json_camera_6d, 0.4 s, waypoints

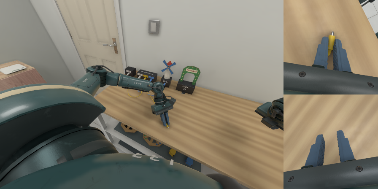R 572 130 422, 57 46 68, 31 64 -70, 24. L 138 162 535, 27 96 12, -90 29 -31, 11. Base. Head 40 42. Camera 496, 0 -74 -67
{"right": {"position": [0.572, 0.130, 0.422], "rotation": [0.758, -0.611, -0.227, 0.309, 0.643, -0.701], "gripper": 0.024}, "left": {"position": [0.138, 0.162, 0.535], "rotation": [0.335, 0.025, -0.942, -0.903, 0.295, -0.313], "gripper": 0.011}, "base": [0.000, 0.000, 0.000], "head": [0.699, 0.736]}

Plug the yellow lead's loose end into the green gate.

{"right": {"position": [0.572, 0.130, 0.422], "rotation": [0.759, -0.611, -0.225, 0.310, 0.643, -0.700], "gripper": 0.024}, "left": {"position": [0.151, 0.118, 0.522], "rotation": [0.475, -0.030, -0.880, -0.796, 0.412, -0.443], "gripper": 0.000}, "base": [0.000, 0.000, 0.000], "head": [0.699, 0.736]}
